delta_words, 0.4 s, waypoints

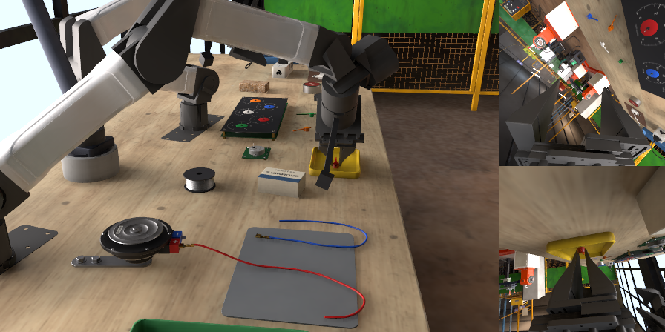R 153 349 861, 12 72 68, -99 1 16, 11. L 36 202 1117, 90 43 -1, -28 61 74, 75. Camera 369, 0 38 92, 100 1 0

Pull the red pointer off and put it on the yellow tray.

R down 3 open 13
